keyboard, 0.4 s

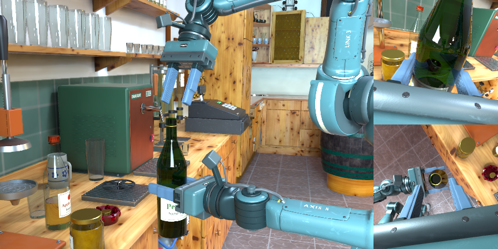R -21 69 754, -26 91 -33, -79 0 61, 46. L -43 254 750, -78 0 63, 63 -1 78, 62. Camera 409, 0 16 99, 100 -1 0

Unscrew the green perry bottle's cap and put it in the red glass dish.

R> a7 f27 s9 L> x10
